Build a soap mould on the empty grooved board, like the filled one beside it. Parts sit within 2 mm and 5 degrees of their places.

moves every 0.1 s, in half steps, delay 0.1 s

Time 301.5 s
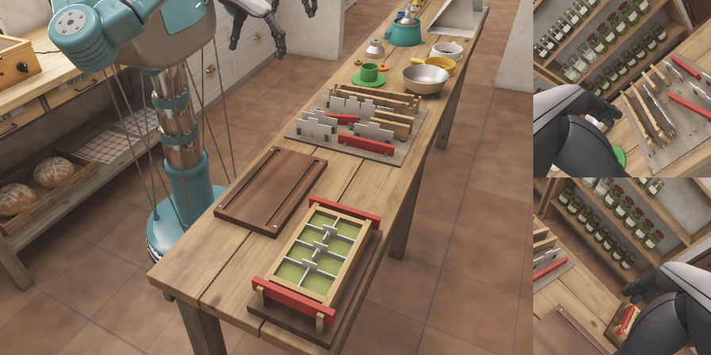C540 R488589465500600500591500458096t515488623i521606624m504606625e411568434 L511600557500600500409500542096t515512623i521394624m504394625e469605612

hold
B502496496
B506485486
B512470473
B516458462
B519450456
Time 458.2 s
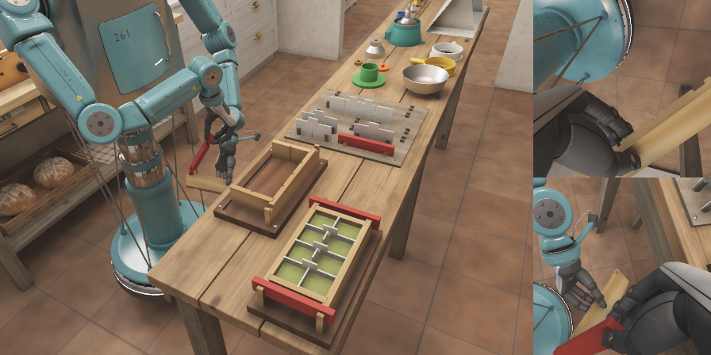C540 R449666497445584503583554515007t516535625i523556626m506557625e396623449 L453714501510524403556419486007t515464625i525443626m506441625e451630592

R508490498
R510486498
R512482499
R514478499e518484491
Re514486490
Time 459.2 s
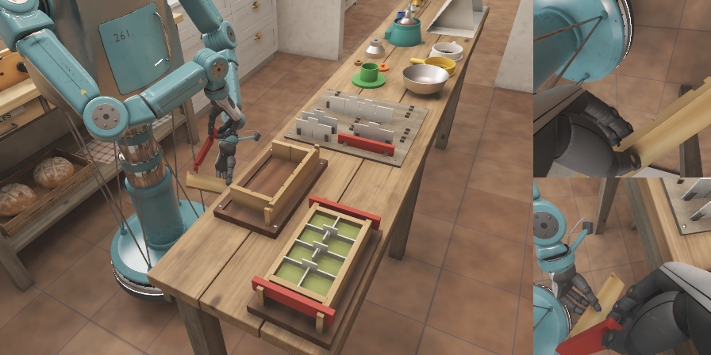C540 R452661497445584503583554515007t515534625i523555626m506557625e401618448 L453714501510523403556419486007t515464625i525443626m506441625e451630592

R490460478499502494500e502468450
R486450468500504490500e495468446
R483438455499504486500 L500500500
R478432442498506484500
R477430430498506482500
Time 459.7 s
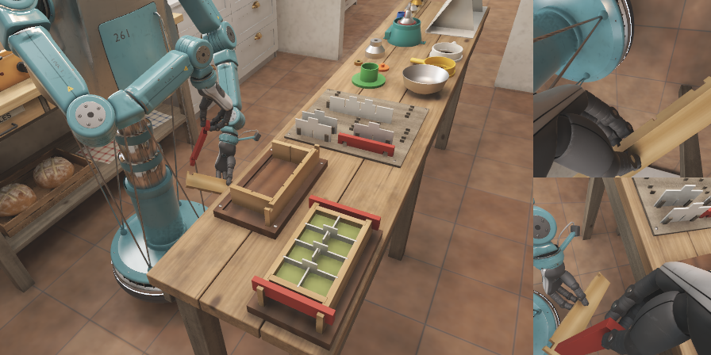C540 R449648488454589503588546512007t515534625i525555626m506557625e400612435 L453714501510523403556419486007t515464625i525443626m506441625e451630592

R475434424496506483500 Lt503484495
R477438421496506483500
R478442419498508482500
R479446414498508482500
R479450414497506480500
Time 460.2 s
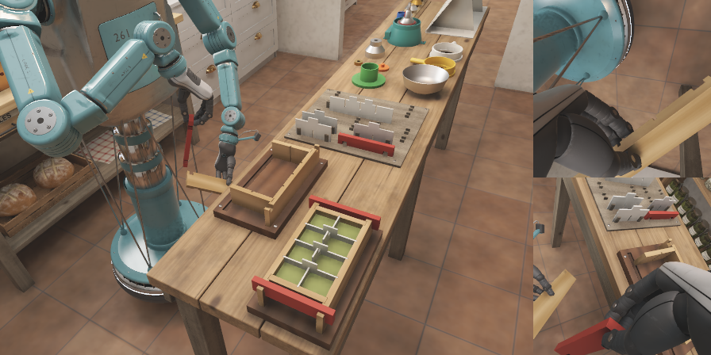C540 R444632467471596504596529504007t515534625i525555626m506557625e387605419 L453714501510523403557419486007t515464625i525443626m506441625e451630592

R481452412495506481500 L494498493500502500500
R483454412496506483500 L486494485498504500500
R484456409498506482500 L475488473494508501500
R486458409498506482500 L465484465494512499500
R490462408496506484500e425464481 L453476452491516498500e504504474
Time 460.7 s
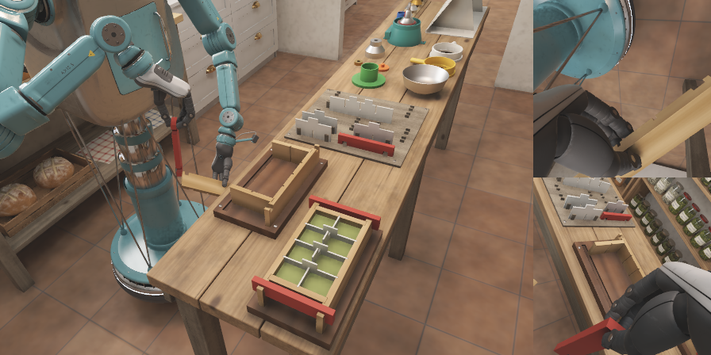C540 R439619444488599502599512498007t515534625i525555626m506557625e366595407 L449713497506521402556419486007t515464625i525443626m506441625e450630591

R493464405496506484500e433466487 L446470439489520498500e504504466
R499468403497506486500e440464490 L440464432487522497500e501504461
R501472403498504490500e455466492 L438458431485526497500i497510496m500506498e500504457
R509476401 L440452430485528496500
R515482402 L442450430486530493500
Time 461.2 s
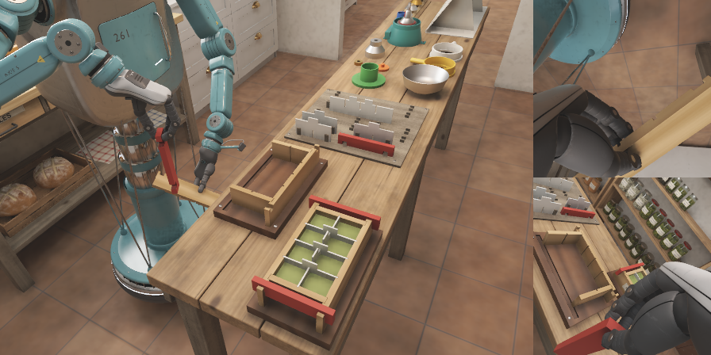C540 R439611418500600500600500494007t515534625i525555626m506557625e349586403 L434703481486510401551416484007t515464625i525443626m506441625e451631581

R524488406 L446448431486532491500
R528496413 L449446436485532489500
R529502425 L453448441487532487500
R527504442 L460450446488532484500
R521506460 L466452453490532484500
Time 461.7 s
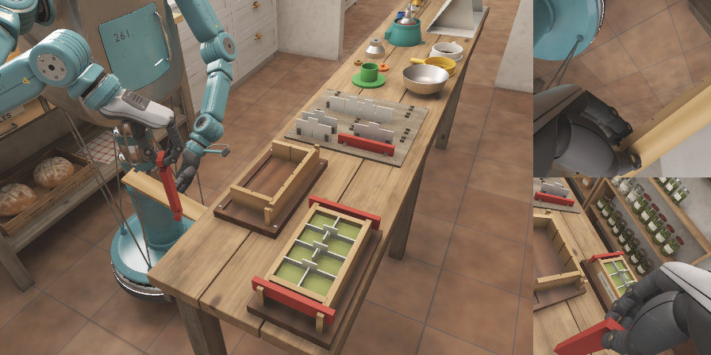C540 R446609395500600500600500494007t515534625i525555626m506557625e354585402 L419689464459501409537409482007t515464625i524443626m507441625e452630568

R514506474 L473454457491532482500
R509502487 L478456460491532480500e521472443
L483458463492530477500
L490462467494528477500
L495464472494528477500
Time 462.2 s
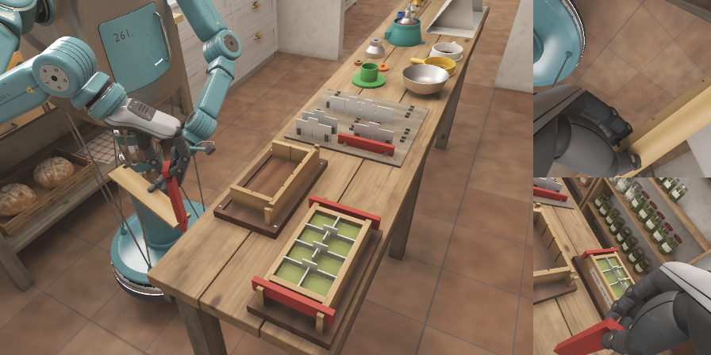C540 R449610391500600500600500494007t515534625i525555626m506557625e358586403 L412678454435505424514403482007t515464625i524443626m507441625e457624553

L500466475496528474500
L505468476495526472500
L511470477497524472500
L516472480497524472500
L520472483499522469500
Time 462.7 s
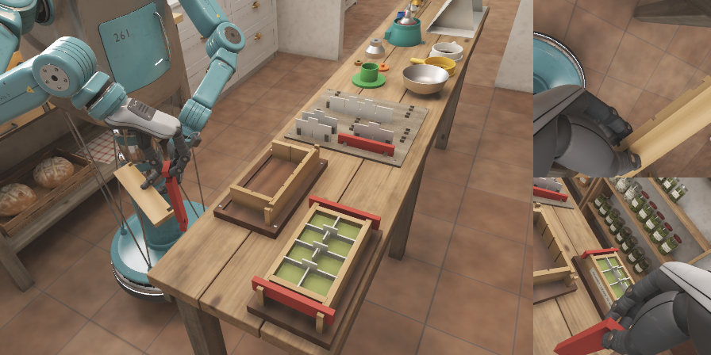C540 R449610391500600500600500494007t515534625i525555626m506557625e358586403 L412670448422520441486402485007t515464625i524443626m507441625e461615541

L525472484499522469500
L529472485499522469500
L534472488499520469500e508468475
L536472489500518467500e507470478
L540472488500518467500e511464477
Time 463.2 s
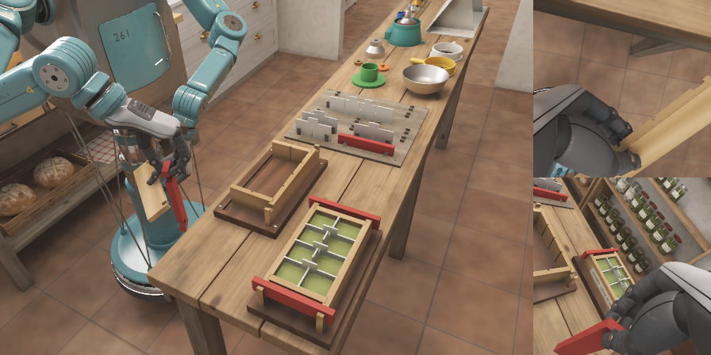C540 R449610391500600500600500494007t515534625i525555626m506557625e358586403 L420663445421543457456410492007t515464625i524443626m507441625e465605533

L543472490500518467500
L547470491500516467500
L550468494500516467500e509470486
L550468496502516465500e505474488
L552468495502516465500
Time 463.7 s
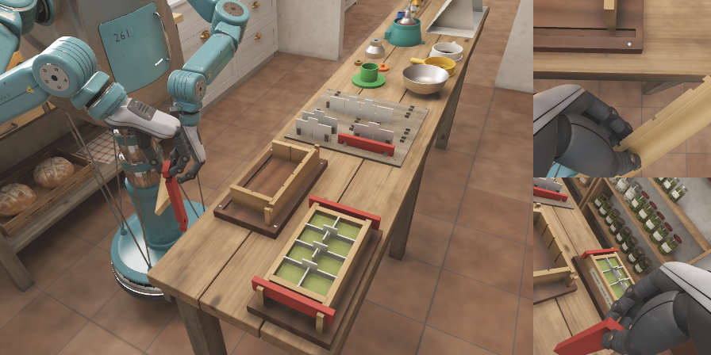C540 R449610391500600500600500494007t515534625i525555626m506557625e358586403 L433656443432566469430428500007t515464625i524443626m507441625e468596528

L555468497502516467500
Rt503519493i497490496m499495498 L557468498502516467500
L560466500502516467500e509476496
L560466502502516467500
L559466504504518466500
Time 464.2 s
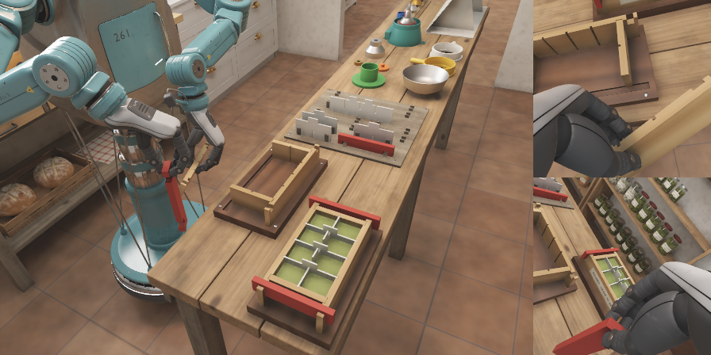C540 R449610391500600500600500494007t515534625i524555626m506557625e358586403 L449649443452585479412453511007t515464625i524443626m507441625e470587525

L559466506504518466500e513480503
L562466508505518468500e514486509
L563470512505520470500
L561470512505520470500e519482512
L557476513507520471500e516492515
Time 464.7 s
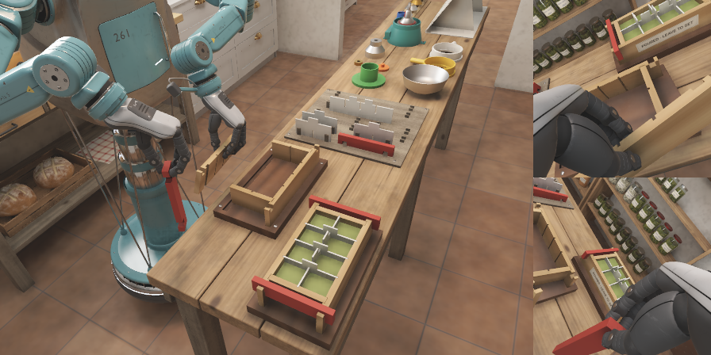C540 R449610391500600500600500494007t515534625i524555626m506557625e358586403 L466640445476597489406480526007t515464625i524443626m507441625e474581527

L553480514508520473500
L545484514507518478500
L536488514506514482500e514494515
L523492509503510489500t504484495m499507497e507506513
L514498507502506493500e504510509
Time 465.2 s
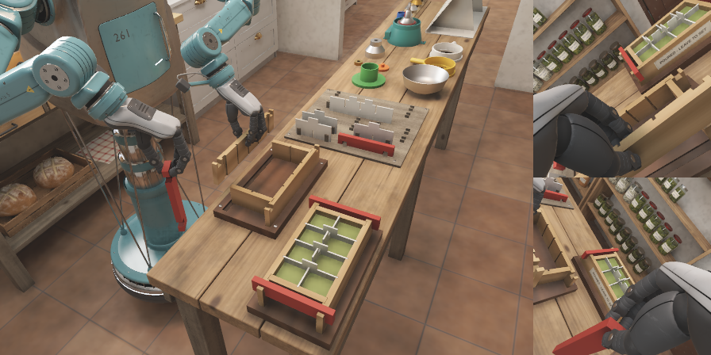C540 R449610391500600500600500494007t515534625i524555626m506557625e358586403 L479636449496600497409497540007t515464625i524443626m507441625e479579531

L507498502501504498500
hold
L500498500500500500500
hold
L500502500
L500508500502502500500
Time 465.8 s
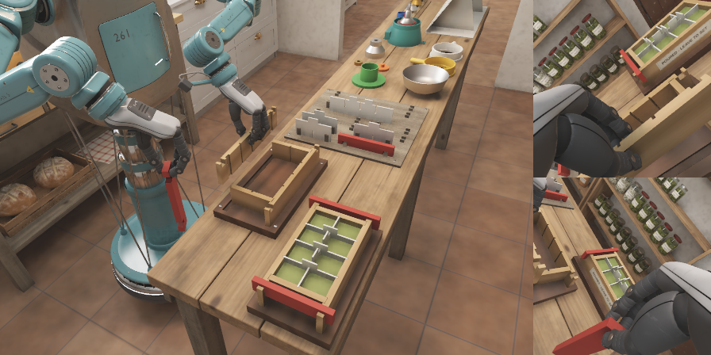C540 R449610391500600500600500494007t515534625i524555626m506557625e358586403 L480636450498600498410499543007t515465625i524443626m506442625e479580532

L498516500503502497500
L498520500505504497500
L498522500505504497500
Rt502519494 L500518500503504497500
L500512500501502498500e494514499
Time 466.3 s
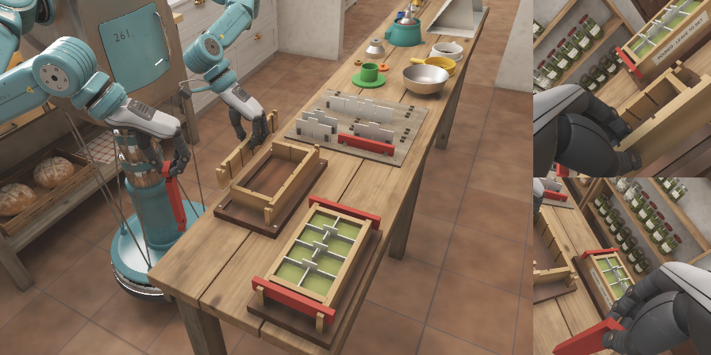C540 R449610391500600500600500494007t515534625i524555626m506557625e358586403 L480640450500600502411499545007t515465625i524443626m506442625e478581531

hold
hold
hold
hold
L502500501502502500500
hold
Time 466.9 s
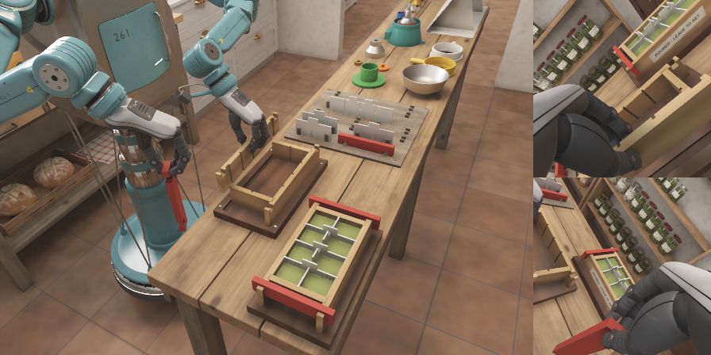C540 R449610391500600500600500494007t515534625i524555626m506557625e358586403 L480642450501600502411500546007t515465625i524443626m506442625e477583531

L500502500500500500500
hold
L500504500
L500504500
L500506500
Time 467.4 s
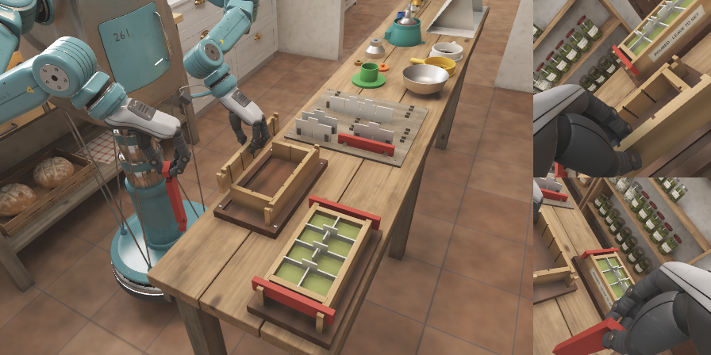C540 R449610391500600500600500494007t515534625i524555626m506557625e358586403 L480642450501600503411500546007t515465625i524443626m506442625e477584531

L500504500
L500504500
hold
Lt502484495i498509497
hold
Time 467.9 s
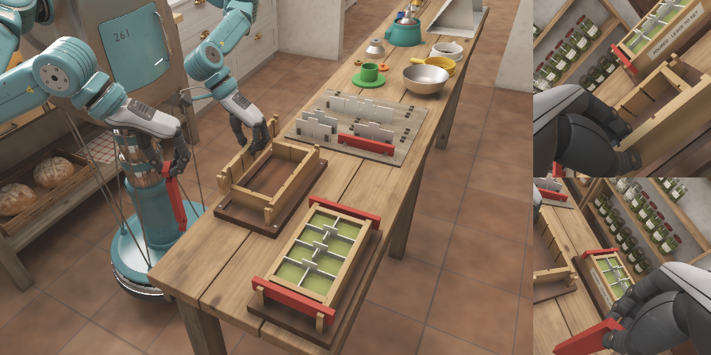C540 R449610391500600500600500494007t515534625i524555626m506557625e358586403 L480643450501600503411500546007t515465625i524443626m506442625e477584531

hold
L498500500
hold
L498500499
hold
hold
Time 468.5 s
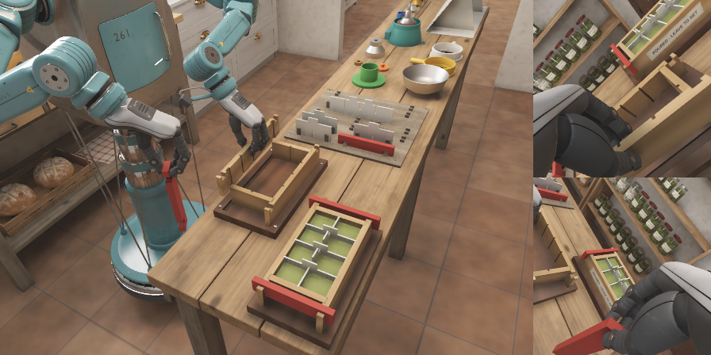C540 R449610391500600500600500494007t515534625i524555626m506557625e358586403 L480644450501600503411500546007t515464625i524443626m506442625e476584531

L500502500
hold
L500502500498500500500
L500502502
L500504502499500502500
L500504502499500502500
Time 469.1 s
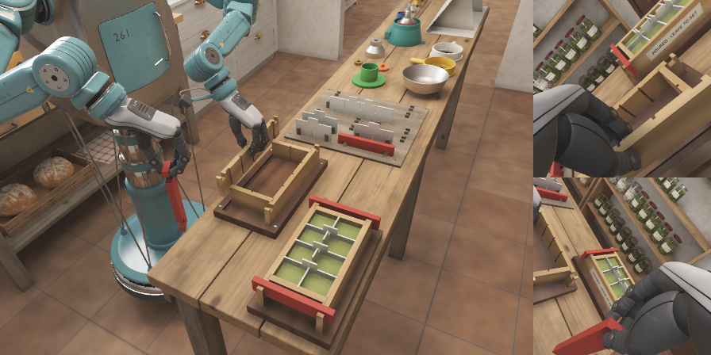C540 R449610391500600500600500494007t515534625i524555626m506557625e358586403 L480644450501600502411500546007t515464625i524443626m506442625e477585531

L500504502
L500502500498500500500
hold
hold
hold
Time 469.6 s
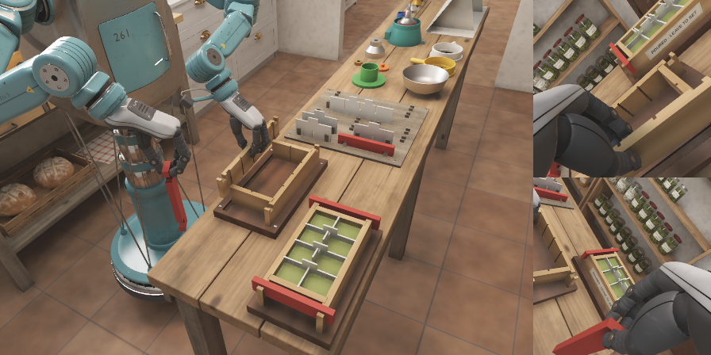C540 R449610391500600500600500494007t515534625i524555626m506557625e358586403 L480645450500600501411499546007t515464625i524443626m506442625e477586532

hold
L500500500
L500502502498498500500
L500504502
L502506500496500501500
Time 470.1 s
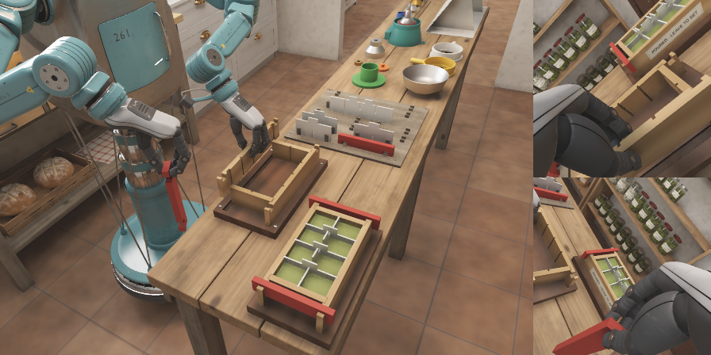C540 R449610391500600500600500494007t515534625i524555626m506557625e358586403 L480646450499600500411500545007t515464625i524443626m506442625e477586532

L502506500
L500510500498500500500
L500512500
L500514500
L500516500
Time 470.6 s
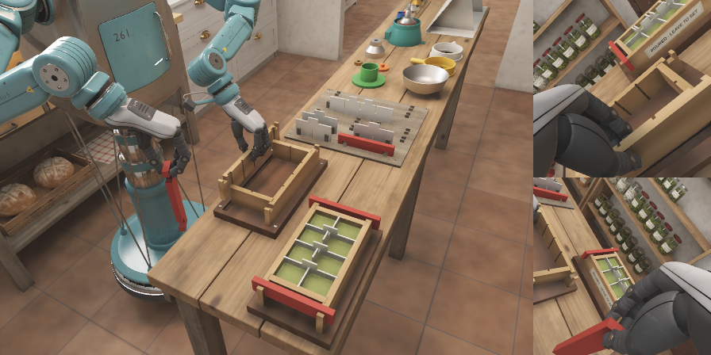C540 R449610391500600500600500494007t515534625i524555626m506557625e358586403 L480648450499600498411500545007t515464625i524443626m506442625e477587533

L500518500
L500518500
L500516500e493522504
L500516500e491524504
L500514500
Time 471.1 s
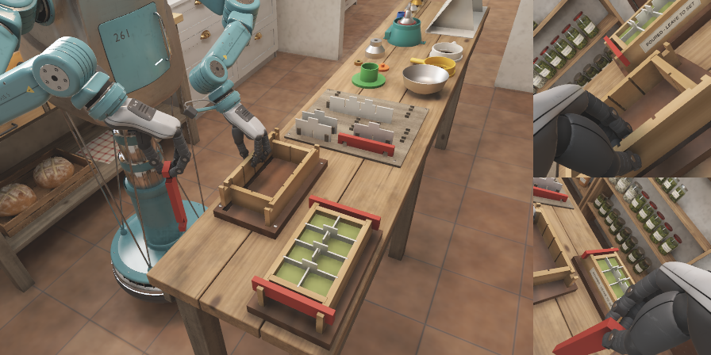C540 R449610391500600500600500494007t515534625i524555626m506557625e358586403 L480653450499600498411500546007t515464625i524443626m506442625e475591533

L500510498498500500500
L500506500
L500504502
hold
hold
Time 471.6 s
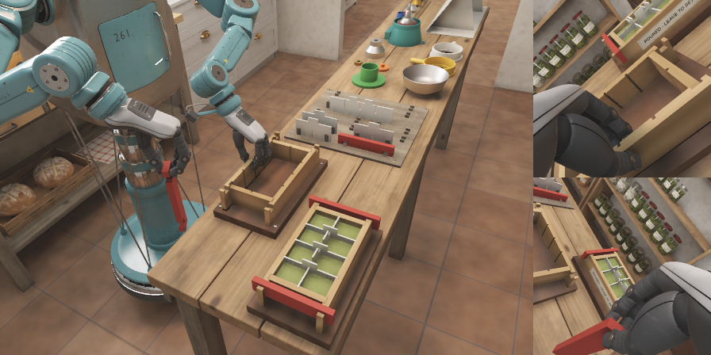C540 R449610391500600500600500494007t515534625i524555626m506557625e358586403 L480655450499600497411500545007t515464625i524443626m506442625e474593533

hold
L500500498
hold
L500500498502500500500
hold
L502502500
hold
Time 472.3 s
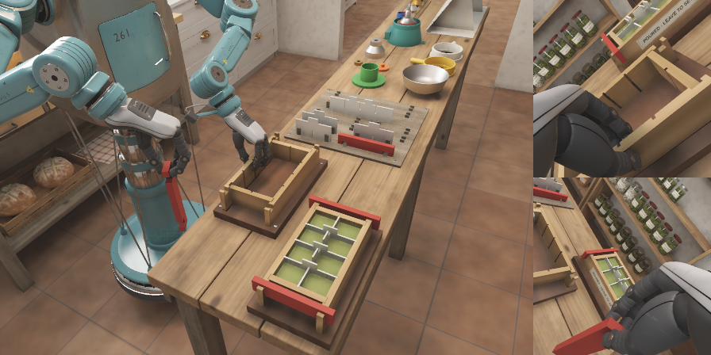C540 R449610391500600500600500494007t515534625i524555626m506557625e358586403 L480655450499600498411500545007t515464625i524443626m506442625e474593533

L500502500
L500502500
L500504500
hold
hold
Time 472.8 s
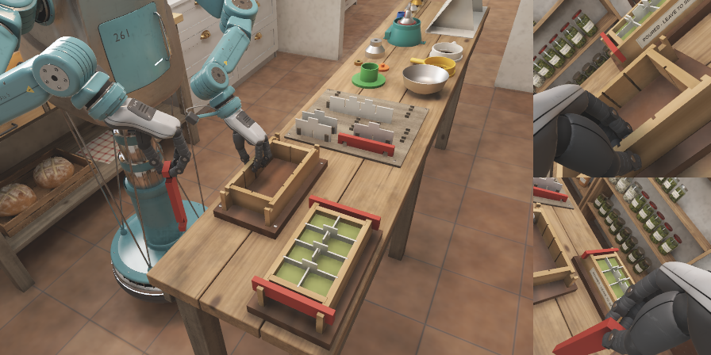C540 R449610391500600500600500494007t515534625i524555626m506557625e358586403 L480656450499600498411500545007t515465625i524443626m506442625e474594533

hold
L498502500500500498500
L498504500
L498504500
L500504500
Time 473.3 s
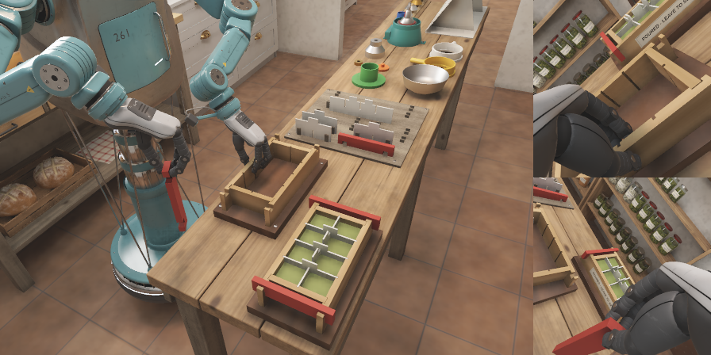C540 R449610391500600500600500494007t515534625i524555626m506557625e358586403 L480657450500600498411501545007t515464625i524443626m506442625e473594533

hold
Rt502519493
hold
hold
Lt501492498i499505499m500503499
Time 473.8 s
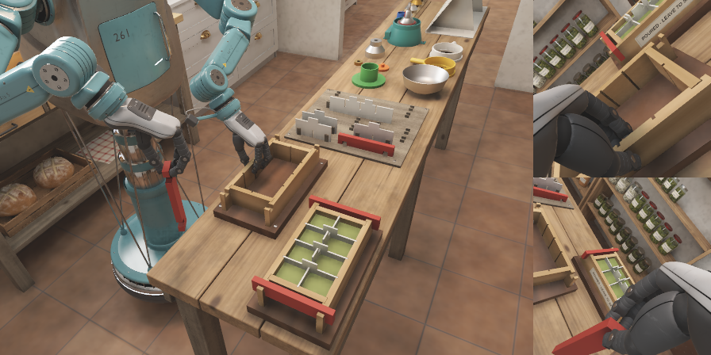C540 R449610391500600500600500494007t515535625i524555626m506557625e358586403 L480657450500600498411501545007t515464625i524443626m506442625e473594533

Lt500501500i500501500m500501500
Li500499500m500499500
Lt500501500i500498500m500498500
Lt500501500i500497500m500497500
Lt500502500i500497500m500497500
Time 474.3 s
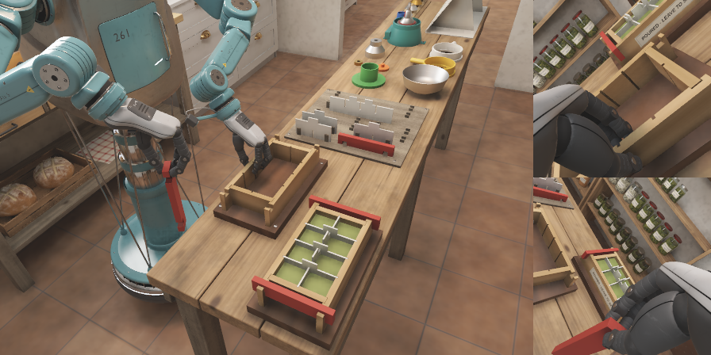C540 R449610391500600500600500494007t515535625i524555626m506557625e358586403 L480657450500600498411501545011t514467625i524441627m506440626e473594533

Lt500507499i499492499m500493500
Lt501506499i500494499m500495500
Lt501504499i500496499m500497500
hold
R500500502501502498500
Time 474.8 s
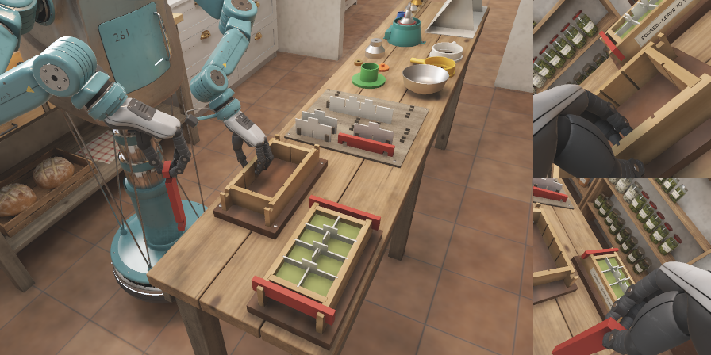C540 R449610391500600500600500494007t515535625i524555626m506557625e358586403 L480657450500600498411501545023t515472624i524434625m506434626e473594533

R503500503503504497500 Lt500499500
R506500507507508494500 L500494500
R511500510510510491500 L500482500
R513500513514514488500 L500470500
R516500517517516486500 L500464500
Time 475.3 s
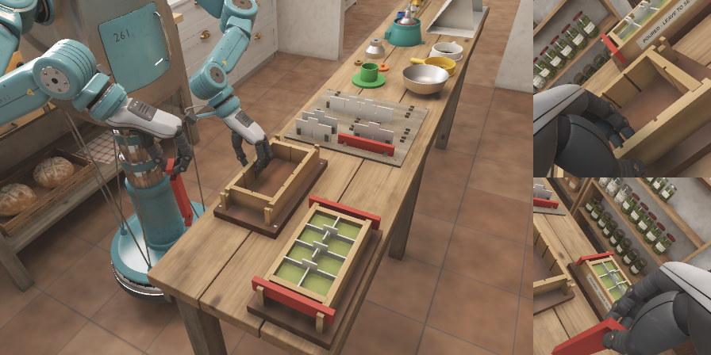C540 R450610393505600506599496487007t515535625i524555626m506557625e357587403 L480655450500600498411501545022t515472624i524434625m506434626e474594533

R517500519519518483500 L502454500496502501500
R517500519519518483500 L504440501492506502500
R519500518519518483500 L507422496487510505500e535466524
R519500518519518483500 L514408490480514509500e541460533
R519502518519520483500 L521404485474518511500
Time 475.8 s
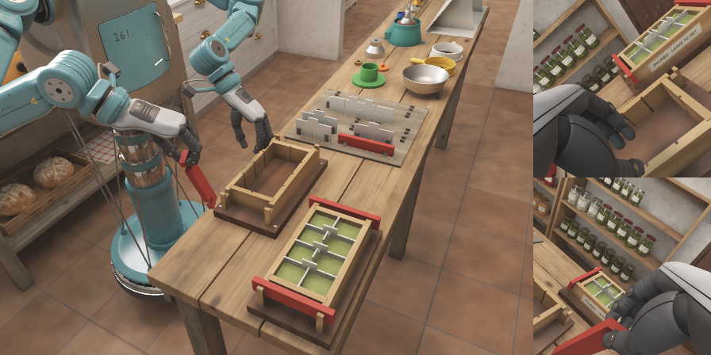C540 R456610398522596520594485470007t515535625i524555626m506558625e355590405 L481639449497599490413502550022t515472624i524434625m506434626e479588536

R517500520519520483500 L524410482472520511500
R517502520519518483500 L525420477472520511500
R517502519519518483500 L525430475470520511500
R517502519519518485500 L524440473470520511500
R519500520519518485500 L524450472470520511500e512494522
